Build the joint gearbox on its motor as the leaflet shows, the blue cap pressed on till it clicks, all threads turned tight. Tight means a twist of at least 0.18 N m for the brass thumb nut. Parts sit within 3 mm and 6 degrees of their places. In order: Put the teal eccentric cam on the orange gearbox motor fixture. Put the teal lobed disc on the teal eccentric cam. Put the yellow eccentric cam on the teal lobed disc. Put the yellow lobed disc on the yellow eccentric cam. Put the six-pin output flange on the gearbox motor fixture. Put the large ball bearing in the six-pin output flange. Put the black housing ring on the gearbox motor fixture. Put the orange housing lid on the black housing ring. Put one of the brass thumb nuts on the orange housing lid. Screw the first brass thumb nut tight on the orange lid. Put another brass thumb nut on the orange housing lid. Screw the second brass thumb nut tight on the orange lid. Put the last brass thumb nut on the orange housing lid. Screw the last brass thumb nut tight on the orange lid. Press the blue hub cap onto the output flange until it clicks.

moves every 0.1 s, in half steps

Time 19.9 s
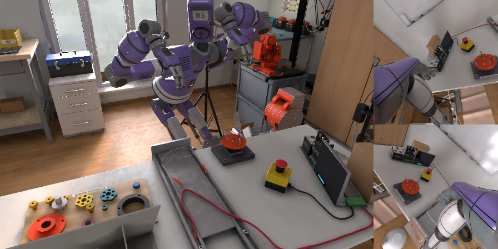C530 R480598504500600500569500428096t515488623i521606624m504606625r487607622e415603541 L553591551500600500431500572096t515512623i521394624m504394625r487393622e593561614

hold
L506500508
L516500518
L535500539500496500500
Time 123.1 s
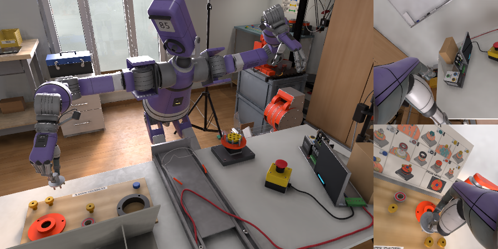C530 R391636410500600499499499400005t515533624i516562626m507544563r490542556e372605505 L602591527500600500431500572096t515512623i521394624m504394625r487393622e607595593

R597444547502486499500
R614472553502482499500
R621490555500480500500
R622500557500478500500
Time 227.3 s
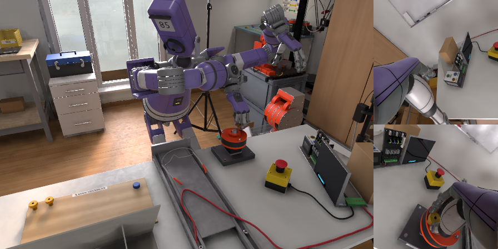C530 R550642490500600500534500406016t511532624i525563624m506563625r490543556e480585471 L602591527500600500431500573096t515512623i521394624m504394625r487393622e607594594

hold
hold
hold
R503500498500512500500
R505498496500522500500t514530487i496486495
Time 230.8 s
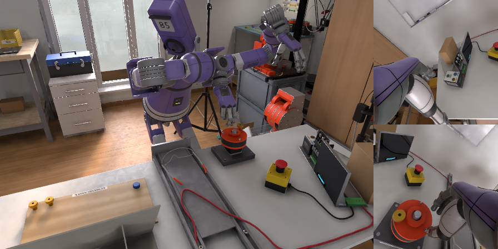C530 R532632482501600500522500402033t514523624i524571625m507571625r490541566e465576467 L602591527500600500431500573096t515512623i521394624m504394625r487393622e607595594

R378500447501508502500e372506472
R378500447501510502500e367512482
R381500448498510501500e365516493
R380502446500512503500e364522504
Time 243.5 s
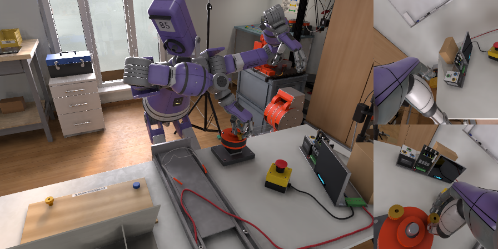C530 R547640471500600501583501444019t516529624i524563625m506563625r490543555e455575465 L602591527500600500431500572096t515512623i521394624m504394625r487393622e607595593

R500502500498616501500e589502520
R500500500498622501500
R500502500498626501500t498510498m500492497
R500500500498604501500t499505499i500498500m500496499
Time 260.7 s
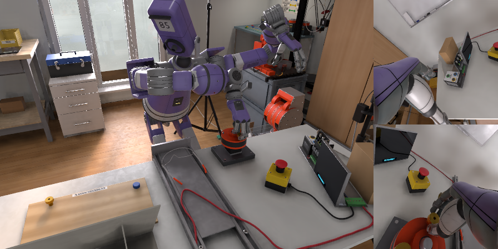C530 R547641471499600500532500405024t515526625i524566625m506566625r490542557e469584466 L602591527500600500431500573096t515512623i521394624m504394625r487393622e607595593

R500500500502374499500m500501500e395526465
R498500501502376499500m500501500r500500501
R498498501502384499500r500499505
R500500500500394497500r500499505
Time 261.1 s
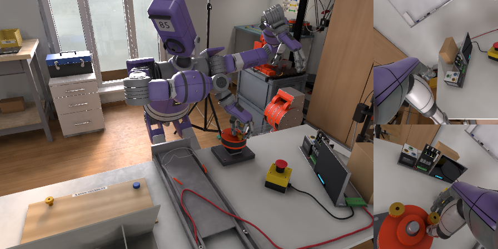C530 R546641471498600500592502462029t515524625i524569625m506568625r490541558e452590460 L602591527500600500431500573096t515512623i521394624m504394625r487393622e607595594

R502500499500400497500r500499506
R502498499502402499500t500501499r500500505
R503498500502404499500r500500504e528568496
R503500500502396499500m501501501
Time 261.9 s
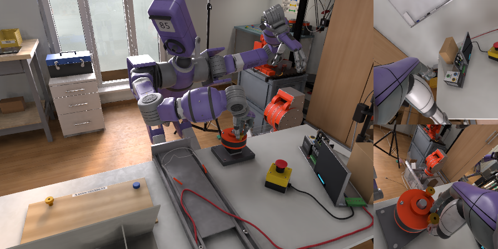C530 R547641471500600501557499582022t515528624i524564625m506566625r490540566e465608461 L602591527500600500431500572096t515512623i521394624m504394625r487393622e607595593

R499500498497564502500t500498500i499500500m500495500
R499502498498606501500t500501500i499498500m500499500
R500502500499612498500t501506499i499494499m500497499r500500499e422468487
R500500500500606497500t501512497i499492498m500494497r500500497
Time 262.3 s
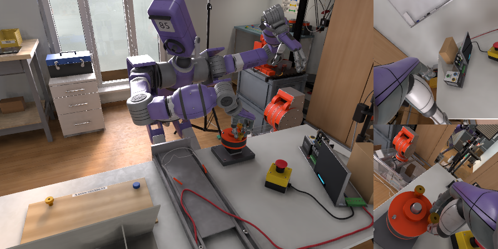C530 R547641471499600500592501538021t515528625i524563626m506565626r490540566e454605459 L602591527500600500431500573096t515512623i521394624m504394625r487393622e607595593

R499500498500604497500t501514496i499492497m499493497
R499500498500602497500r500500497e494470502
R499498498500606500500r500500497
R502498499500610500500t501512497i498492498
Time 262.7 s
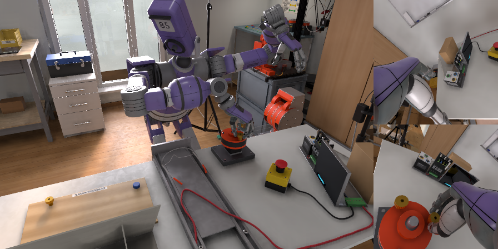C530 R547641471499600500594501466018t515530624i525563625m506564625r490541562e451597459 L602591527500600500431500572096t515512623i521394624m504394625r487393622e607595593

R502500499499616498500r500500497
R502498499499622498500e590468521
R500498497500626500500r500501497
R499500498498626501500e605454548
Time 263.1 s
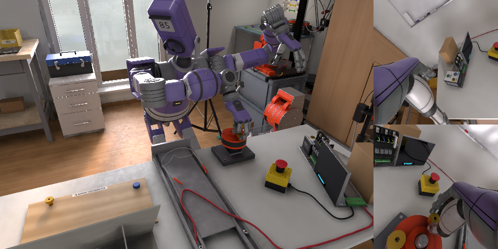C530 R547641471500600501536501407019t515529625i524562626m506563625r490541559e468592463 L602591527500600500431500572096t515512623i521394624m504394625r487393622e607595593

R497500500498606501500t501507498i499496499m500498499r500500499e587436554
R497498500498576501500t500501500i500501500m500501500r500499502e558442546
R499498498500514500500t500499500i500501500m500501500r500499502e511466517
R499500498500442500500t500499500i500502500m500502500
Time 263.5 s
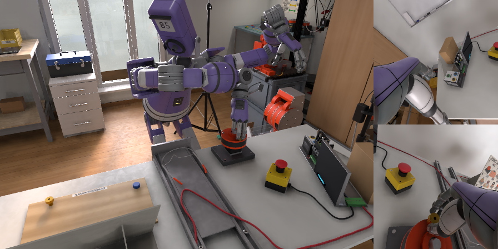C530 R547641471500600500485500401021t515528625i524564626m506564625r490540559e480582471 L602591527500600500431500572096t515512623i521394624m504394625r487393622e607595593

R499500498500392500500t500498500i500502500m500503500
R498500501500374500500t500498500i500503500m500503500
R500500503500374500500t500497499i500504500m500503500
R500500503502376499500i500504500r500500501e402536467
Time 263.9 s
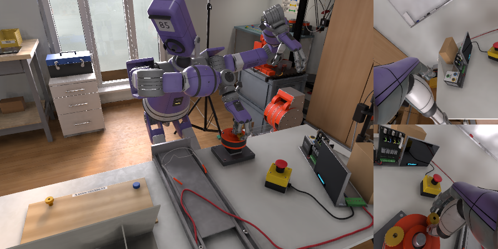C530 R547641471499600500561501421027t515525625i524567626m506567625r490540559e461585463 L602591527500600500431500573096t515512623i521394624m504394625r487393622e607595593

R500498500502382499500t500499500r500500504
R500498500500392497500i500501500r500500505
R502498499500398497500t500501500m501500500
R502498499500404497500r500500503
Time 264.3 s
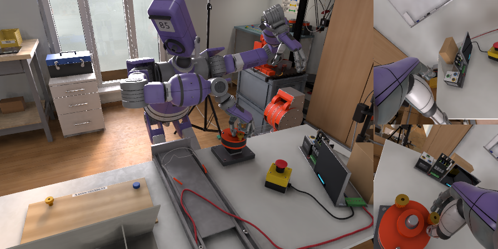C530 R547641471498600500599502486030t515524625i524569626m506568625r490540564e450592459 L602591527500600500431500573096t515512623i521394624m504394625r487393622e607595593

R502498499500406497500e512562493
R502500499502406499500e536586497
R500502500503394500500
R500502500503388500500t500502500i500496499m500497500
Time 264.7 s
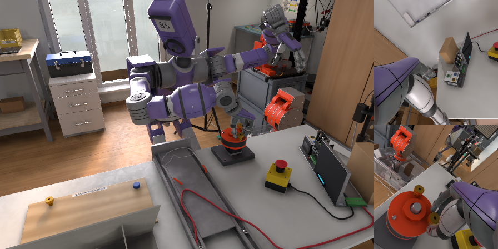C530 R547641471499600500584501554029t515525624i524569626m507568625r490540566e456607459 L602591527500600500431500573096t515512623i521394624m504394625r487393622e607595593

R501498502502410499500t500508500i500493499m500495500
R501500502500452500500t500509500m500495500
R500500500498522501500t500504500i499496500m500495500
R500502500498584501500t500501499i499500500m500499499
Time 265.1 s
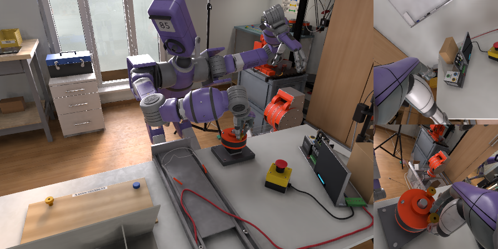C530 R547641471499600500562500578021t515528625i524564625m507564626r490540566e465608461 L602591527500600500431500573096t515512623i521394624m504394625r487393622e607595593

R499502498499612498500t500507498i499498500m500497499r500500499
R499500498499612498500t502512497i499496499m499495498r500500497
R500500500499608498500t502513496i499494498m499493497e451456495
R500500500500604500500i499492498m499492497r500500497e479464499
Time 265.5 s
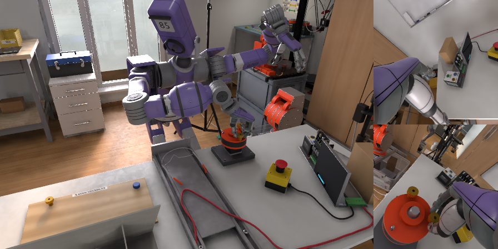C530 R547641471499600500599501513019t515530624i524564625m506564625r490540563e451604458 L602591527500600500431500573096t515512623i521394624m504394625r487393622e607595593

R500500500500602497500t501512497r500500497
R500500500500606497500
R500498500500612500500m500493498r500500497
R502500499500618500500
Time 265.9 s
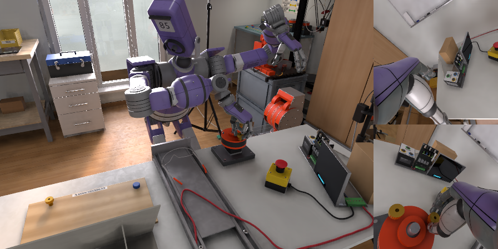C530 R547641471499600500581501441019t515530624i524564626m506564625r490540560e456598459 L602591527500600500431500573096t515512623i521394624m504394625r487393622e607595593

R502500499500624500500r500501497e599476527
R500500500500626500500e605462538
R500500500498624501500t501511497i499495498m500496498e602432553
R500500500498596501500t500504499i500498499m500498499r500500501e579428553
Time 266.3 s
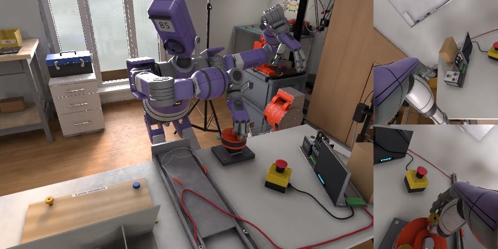C530 R547641471500600501506501400019t515529624i524563625m506563625r490541557e476590467 L602591527500600500431500572096t515512623i521394624m504394625r487393622e607595593

R500498500498560501500t500499500i500501500m500501500r500499501e545448539
R499498498500530500500i500502500m500501500
Rt501499500i500502500m500502500
Rt501498500i500503500m500503500
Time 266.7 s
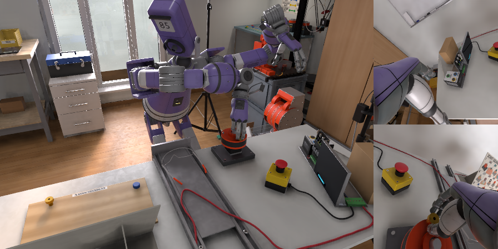C530 R547641471500600500478500402023t515527625i524565625m506565625r490540558e482583472 L602591527500600500431500573096t515512623i521394624m504394625r487393622e607595593

Rt501497500i500504500m500504500
Rt501497500
R500502500500492500500t500499500m500502500r500500502
R500502500500450500500r500500505
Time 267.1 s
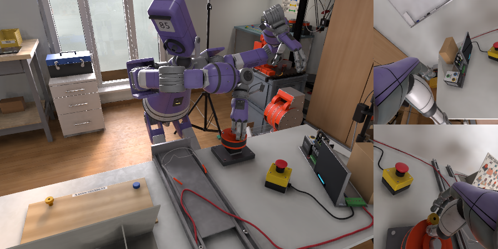C530 R547641471500600500480500402030t515524625i524569625m506568625r490540559e481583471 L602591527500600500431500573096t515512623i521394624m504394625r487393622e607595593

R500500500500404500500r500500505e425494465
R497498500500378500500r500500505
R498498501500376500500e393512459
R500502500502376499500r500500502
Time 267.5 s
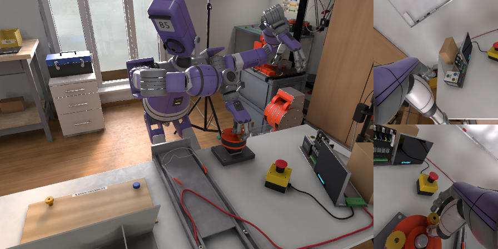C530 R547641471499600500553501415030t515524625i524569625m506569625r490540565e464584464 L602591527500600500431500573096t515512623i521394624m504394625r487393622e607595593

R500500500502380499500e410526476
R499500498502390499500r500500501e433520486
R502496499500398497500
R502496499502406499500
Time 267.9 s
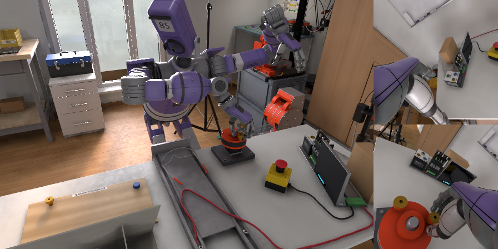C530 R547641471499600499598501478030t515524625i524569625m506569625r490540566e450589460 L602591527500600500431500573096t515512623i521394624m504394625r487393622e607595593

R502498499502406499500
R502500499502408499500e519580493
R502500499502398499500e550598499
R500502500501388502500
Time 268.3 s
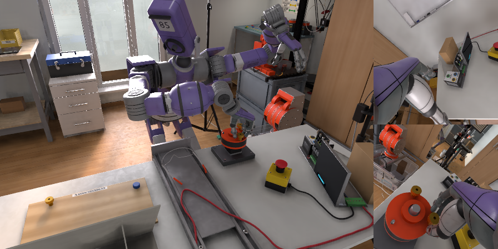C530 R547641471500600500590501544030t515524625i524569625m506569625r490540566e454604459 L602591527500600500431500573096t515512623i521394624m504394625r487393622e607594593

R501502502500396500500t500506500i499495500m500495500
R501498502502426499500i499490500
R500500500500486500500t500506500i500495500m500495500
R499502498498558501500t500500499i500498500m500495500
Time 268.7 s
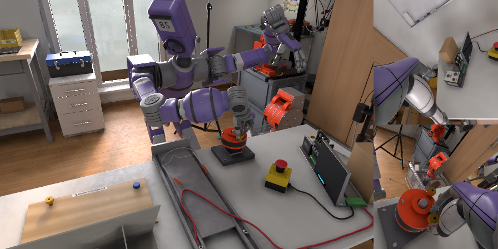C530 R547641471500600501558499581021t515528625i524563626m506564626r490540566e465609461 L602591527500600500431500572096t515512623i521394624m504394625r487393622e607595593

R499502498498602501500t500505498i500498499m500499499e417482481
R497500500500610500500t501509497i499495498m500497498r500500498
R500500500500608500500t501513497i499492498m500494497r500500497
R500498500499606498500t502513497
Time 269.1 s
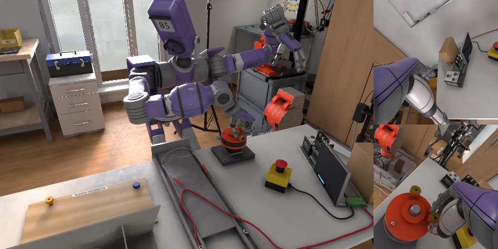C530 R547642471499600500597501522019t515530624i524564625m506564625r490540564e451604458 L602591527500600500431500573096t515512623i521394624m504394625r487393622e607595593

R500498500499604498500r500500497
R500500500499604498500i498493498r500500497e512472503
R500500500500610500500i498492498
R502500499500616500500r500500497
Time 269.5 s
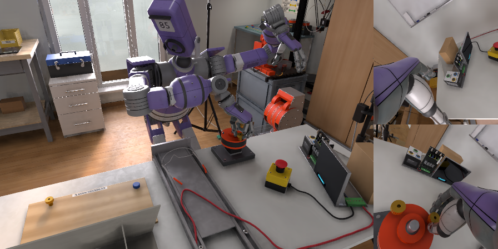C530 R547642471499600500587501450019t515530624i524563626m506564625r490540561e454597459 L602591527500600500431500573096t515512623i521394624m504394625r487393622e607595593

R502500499499622498500e591472523
R502500499499624498500r500501497e600472531
R500500500500626500500e605448548
R500500500498612501500t501507498i499496499m500497499r500500499e592426557
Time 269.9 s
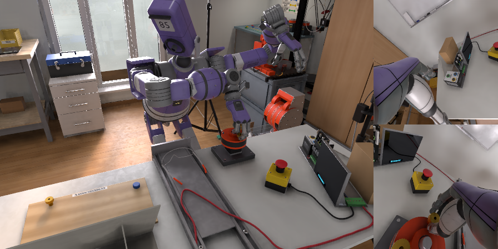C530 R547642471500600501518501402019t515529624i524563626m506563625r490541558e473590465 L602591527500600500431500572096t515512623i521394624m504394625r487393622e607595593

R500498500498580501500t500501500i500499500m500499500r500499501e564436549
R499498498500522500500t500499500i500501500m500501500e516464521
R499500498500450500500t501499500i500502500m500502500
R499500498500398500500t501499500i500503500m500503500r500500501
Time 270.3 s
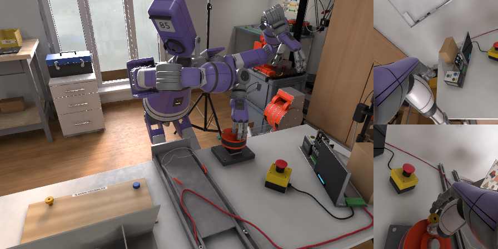C530 R547641471500600500499500400022t515527625i524564626m506564625r490540559e477581470 L602591527500600500431500573096t515512623i521394624m504394625r487393622e607595593

R498500501501378502500t500498500i500503500m500503500
R498500501500374500500t500497500i500504500m500503500
R500500500502376499500r500500501e402532467
R500500500502382499500t500499500i500503500r500500503
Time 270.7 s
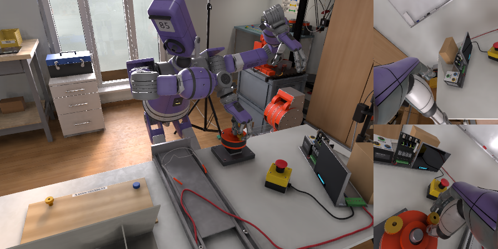C530 R547642471498600500575501434029t516524625i524568626m506568625r490540559e457586462 L602591527500600500431500573096t515512623i521394624m504394625r487393622e607595593

R500498500500392497500i500501500r500500505
R500500500500400497500r500500505
R502498499502404499500t499501500
R502498499502404499500i499500500r500500502e509560493
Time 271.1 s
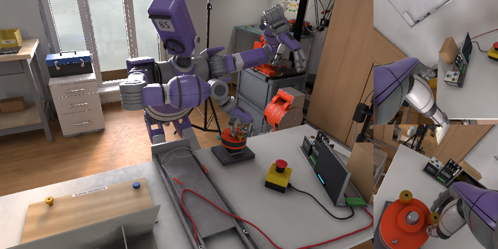C530 R546641471499600499600501502030t515524625i524569626m506568625r490540565e449594459 L602591527500600500431500573096t515512623i521394624m504394625r487393622e607594594

R502498499502406499500e535586496
R502500499502396499500e559586505
R500502500502386499500t500503500i500496500m500497500
R501500502502404499500t500506500i500493500m500495500
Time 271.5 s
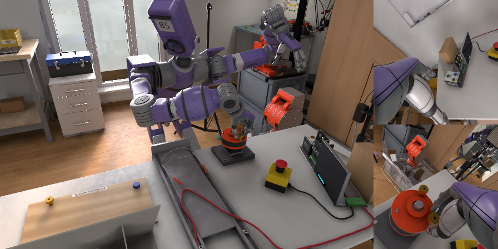C530 R547641471500600500573500568028t515525625i523569626m506568625r490540566e460609460 L602591526500600500431500573096t515512623i521394624m504394625r487393622e607595593

R501500502500444500500m500495500
R500500500498514501500t500505500i500493500m500495500
R499502498498580501500t500503499i500497499m500499499e434490483
R499502498498610501500t501508498i499496499m500497499r500500499
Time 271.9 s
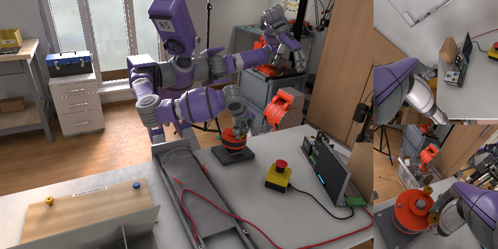C530 R547641471500600500575501566020t514528625i524563626m506564626r490540566e460609460 L602591527500600500431500573096t515512623i521394624m504394625r487393622e607595593

R499502498500610500500t502512496i499494497m500495497r500500497
R502500499500606497500t502513496i499492497m500492497
R500500500500602497500r500500497
R500500500499600498500m499494498r500500497
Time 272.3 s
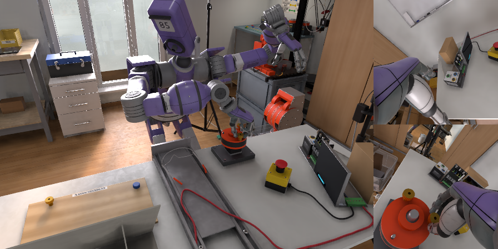C530 R547642471499600500600501497019t515530624i525563625m507564625r490540563e450602458 L602591527500600500431500573096t515512623i521394624m504394625r487393622e607595593

R499500498500608500500i498493498
R500500500500614500500r500500497
R502500499500618500500
R500500497500620500500t502512497i498492498r500501497
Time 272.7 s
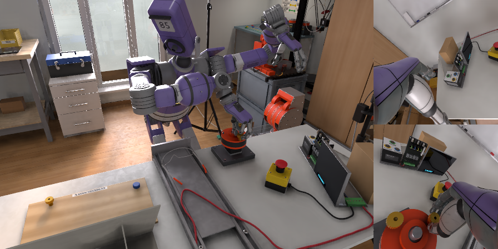C530 R547642471499600500568501427019t515530624i524563625m506564625r490540559e460596460 L602591527500600500431500572096t515512623i521394624m504394625r487393622e607595593

R499500498500624500500e604470536
R500500500498626501500t501511497i499494498m500495498e602432553
R500500500498600501500t500505499i500497499m500498499r500500501e579426553
R499498498497562500500t499500500i500501500m500501500r500499501e547452537
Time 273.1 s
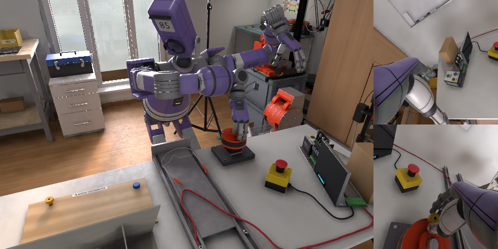C530 R547642471500600501492501400019t515529624i524563625m506563625r490541557e479586469 L602591527500600500431500572096t515512623i521394624m504394625r487393622e607595593

R499498498500492500500t500499500i500502500m500501500e494474505
R499500498500424500500t500499500i500502500m500502500
R497500500500384500500t501498500i500503500m500503500
R498500501500372500500t500498499i500503500m500504500
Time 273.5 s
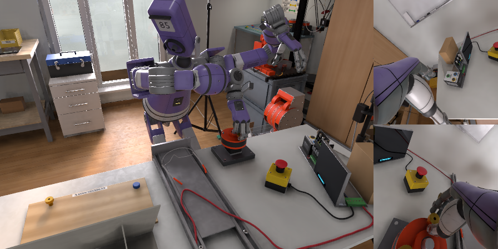C530 R547642471499600500527500404024t515526625i524565625m506566625r490540558e470583466 L602591527500600500431500573096t515512623i521394624m504394625r487393622e607595593

R500500500500374500500t500498499
R501500502502376499500t500499500i500503500r500500503e401534470
R498500501502384499500r500500505
R500498500500394497500r500500505
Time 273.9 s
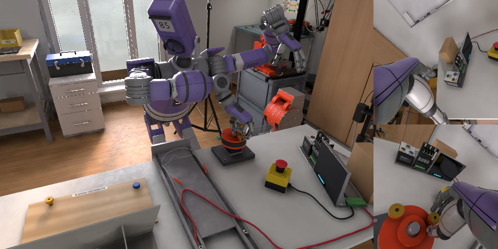C530 R546642471498600500591502458029t515525624i524569625m506568625r490540561e452590460 L602591527500600500431500573096t515512623i521394624m504394625r487393622e607595593

R502498499500398497500m501500500r500500504
R502498499502400496500r500500503
R502498499503402498500e519566495
R502498499502398499500e551572501
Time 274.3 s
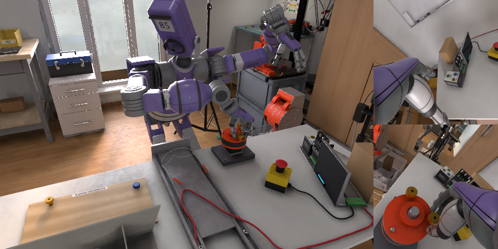C530 R547641471499600500596501527029t515525624i524569625m506568625r490540565e451600459 L602591527500600500431500573096t515512623i521394624m504394625r487393622e607595593

R500500500500388500500
R501500502500396500500t500505500i499495500m500496500
R501500502502424499500
R500500500500456500500t500505500i500495500m500495500
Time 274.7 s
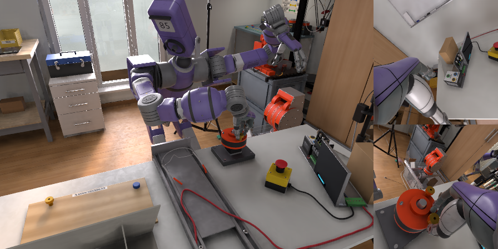C530 R547641471500600501558500582023t515528625i524566626m507566625r490540566e465608461 L602591527500600500431500572096t515512623i521394624m504394625r487393622e607595593

R500500500500482500500t500499500i500495500m500495500
R500500500t500499500i500494500m500501500
Rt500506498i499498499m500499499
Rt500512497i499498498m500497498r500501498
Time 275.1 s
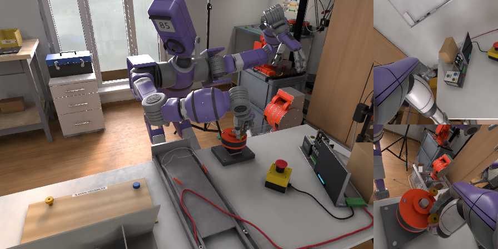C530 R547641471500600501551499586021t515528624i524563626m507565625r490540566e468608462 L602591527500600500431500573096t515512623i521394624m504394625r487393622e607595593

R500500497498520501500t501514496i499497498m500495498r500500497
R502500499498560501500t501515496i499494498m499493498e443494486
R500500500497592500500t501515496i499492498r500500497
R500500500499604498500t501517495i499491498m499492497r500500497
